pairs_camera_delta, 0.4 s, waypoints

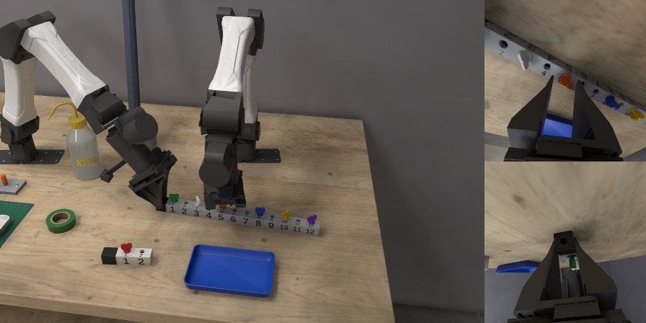R -194 94 1077, 59 73 34, 22 -55 81, 25. L -45 91 1037, -1 83 56, 99 -5 10, 32. Camera 710, 1 -82 -57

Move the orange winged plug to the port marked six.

R: rotation rx=+0.0 ry=+0.0 rz=+0.0 grip=-10 | L: position x=-3 y=+0 z=+1 rotation rx=-0.4 ry=+42.8 rz=+28.7 grip=-1
